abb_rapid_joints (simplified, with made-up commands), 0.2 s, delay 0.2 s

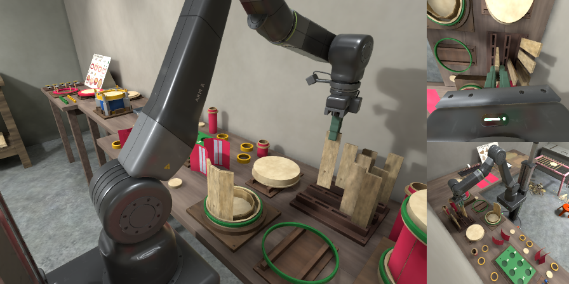R joints 6 38 69 0 72 75, 611 -123 1105, 1 0 -100, 99 15 1, 7. Torso joints 536. Base. Camera -60 -371 1401, 59 67 -44, 74 -67 -2
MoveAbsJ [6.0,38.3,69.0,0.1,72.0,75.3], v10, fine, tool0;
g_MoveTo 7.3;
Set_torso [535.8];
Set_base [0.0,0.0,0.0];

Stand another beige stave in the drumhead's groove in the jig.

MoveAbsJ [2.2,25.8,90.3,0.3,63.7,57.8], v500, fine, tool0;
g_MoveTo 0.3;
Set_base [-0.1,0.2,0.0];
